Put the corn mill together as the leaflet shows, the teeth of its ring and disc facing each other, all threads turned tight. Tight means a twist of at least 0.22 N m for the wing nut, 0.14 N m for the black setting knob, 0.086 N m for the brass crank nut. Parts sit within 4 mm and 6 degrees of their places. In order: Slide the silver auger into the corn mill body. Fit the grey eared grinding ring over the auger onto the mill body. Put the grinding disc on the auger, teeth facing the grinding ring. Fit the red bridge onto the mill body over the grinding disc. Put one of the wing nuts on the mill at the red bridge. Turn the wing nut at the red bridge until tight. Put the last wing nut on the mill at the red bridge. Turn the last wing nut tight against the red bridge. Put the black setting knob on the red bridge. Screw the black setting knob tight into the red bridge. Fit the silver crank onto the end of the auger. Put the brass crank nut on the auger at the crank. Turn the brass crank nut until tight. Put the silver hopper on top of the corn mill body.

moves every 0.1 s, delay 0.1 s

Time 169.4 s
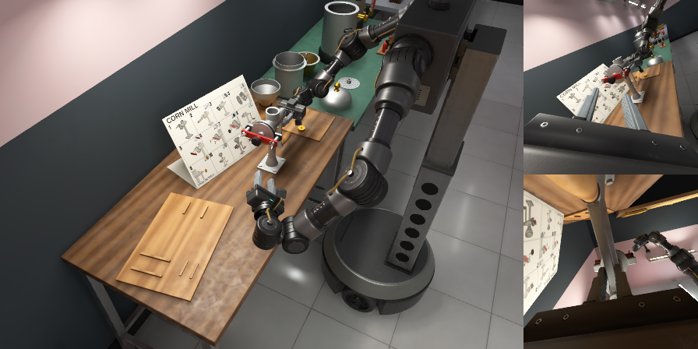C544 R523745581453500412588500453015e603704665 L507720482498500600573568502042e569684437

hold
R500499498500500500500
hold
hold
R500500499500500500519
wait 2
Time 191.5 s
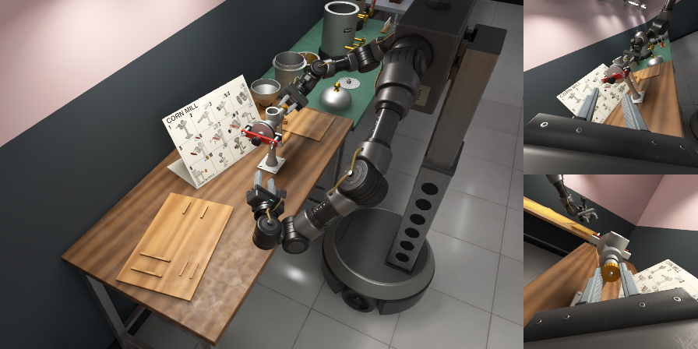C544 R526731585452500412432437537041e620719664 L507720481498500600573568502042e569684437

hold
hold
R505500509
R511500520
R516501535501501498500
R518501544502501496500
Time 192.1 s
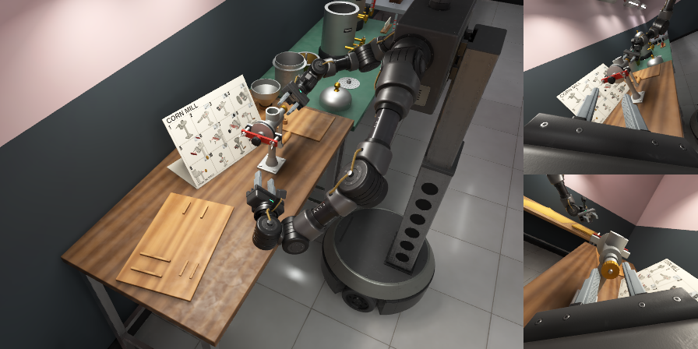C544 R528731590452500412432437537041e624719669 L507720481498500600573568502042e569684437

R513502550504503490500
R506503552505504485500
R502503552506505482500
R501503551507505482500
R501504551507505482500
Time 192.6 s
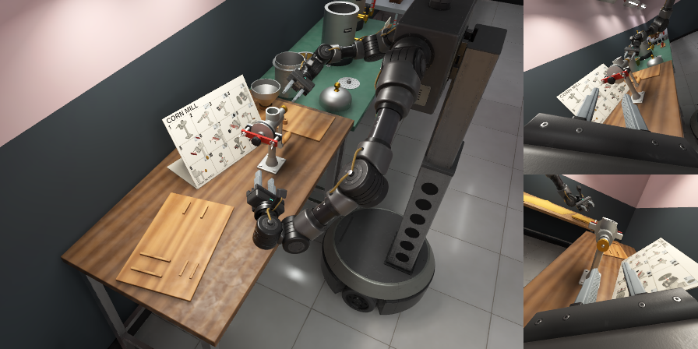C544 R533732615449518416422450537041e631712685 L507720481498500600573568502042e569684437

R500505552507505481500
R499509551507505481500
R498512549507505481500
R497516547507505481500
R495519547507505481500
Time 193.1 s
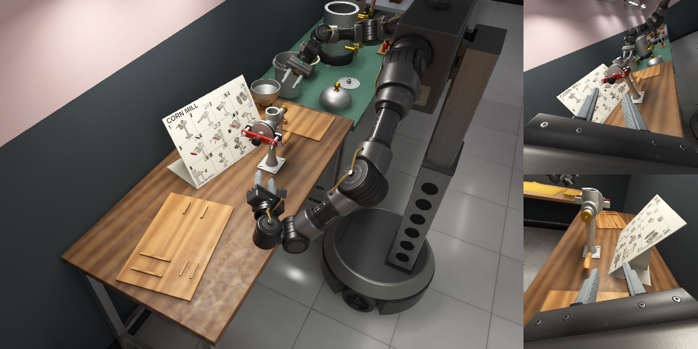C544 R532736640451543424413472540041e627700695 L507720482498500600573568502042e569684437

R494522545507505482500
R493524543508505482500
R494523539507505483500
R494520533506504485500
R496515525505503489500
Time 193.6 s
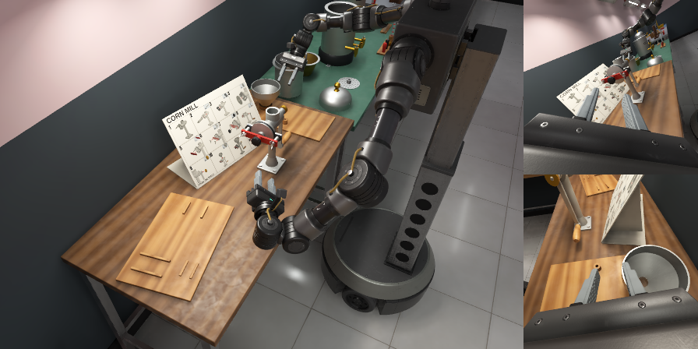C544 R530746659461563433411492545041e616689695 L507720482498500600573568502042e569684437

R497509517504502493500
R499505509502501496500
R500502504
hold
hold
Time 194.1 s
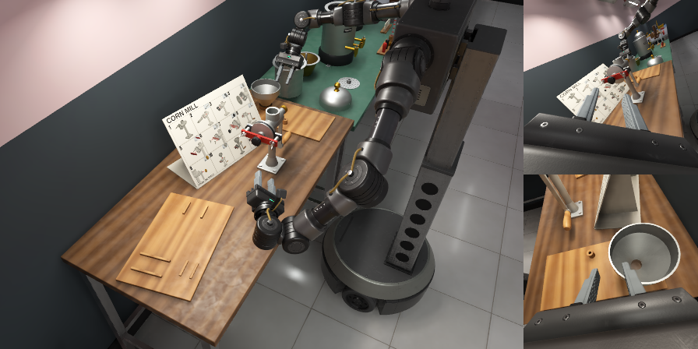C544 R528751667467570437412500547041e606682691 L507720481498500600573568502042e569684437

hold
R496505493
R491511486501501500500
R488517480
R488519481
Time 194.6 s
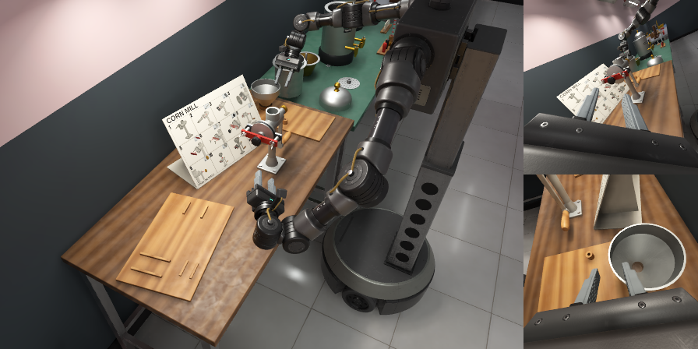C544 R526754663466571438412500548041e604683687 L507720482498500600573568502042e569684437

R491518484
R494514488
R497507494
hold
hold
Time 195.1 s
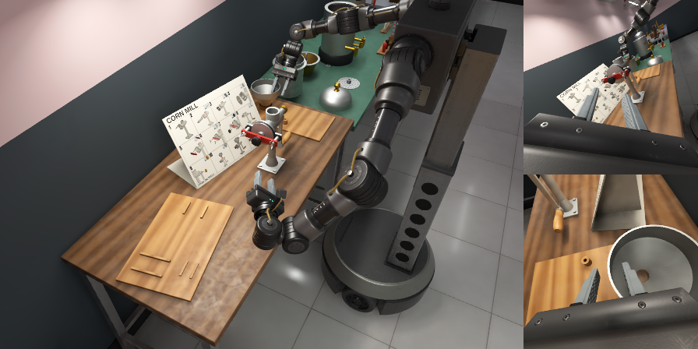C544 R523760657466571438412500548041e599685680 L507720481498500600573568502042e569684437

R500500501500500500460
hold
hold
hold
hold
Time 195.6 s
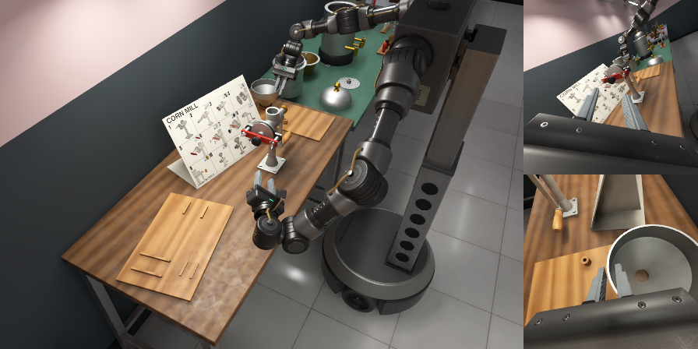C544 R523760657466571438412500548006e599684680 L507720481498500600573568502042e569684437

hold
R500500500
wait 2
R500490500
R500478500
R499462500
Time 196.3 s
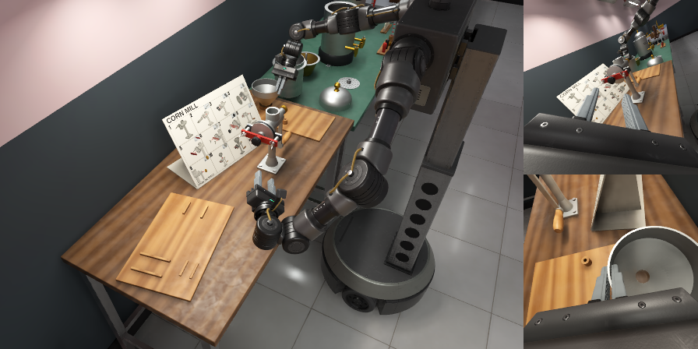C544 R523758657467571438412501548005e601684682 L507720482498500600573568502042e569684437

R501451499
R501444494500499502500
R501443487e512486521
R501446477e508484517
R502449470500498501500e504481513
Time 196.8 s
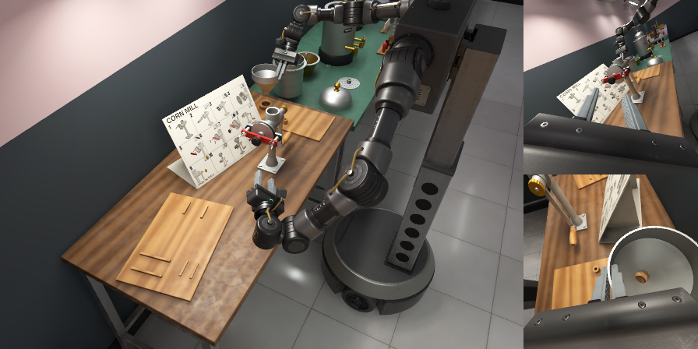C544 R523734654467571438412500548005e607678693 L507720482498500600573568502042e569684437

R503453464e500484507
R503455462499498502500e497483505
R503456460499498502500e494481502
R503457460e490481498
R503457458500498501500e487482493
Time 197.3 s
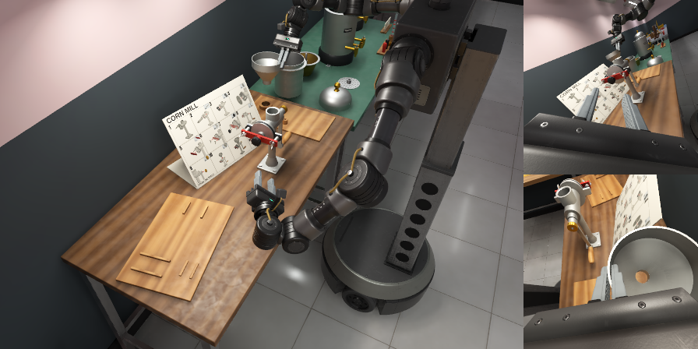C544 R524715638468571437411500546005e606671695 L507720482498500600573568502042e569684437

R503461456500498501500e485478492
R503465453e484480489
R504469449500498501500e482483484
R505475447
R504480445500498501500
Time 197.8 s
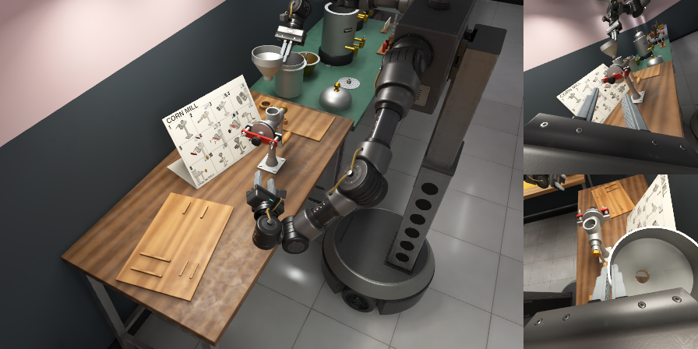C544 R526695613470571437410500543005e596660687 L507720482498500600573568502042e569684437

R504487444
R504491443499498501500
R504494443
R505495443
R505496442500499501500
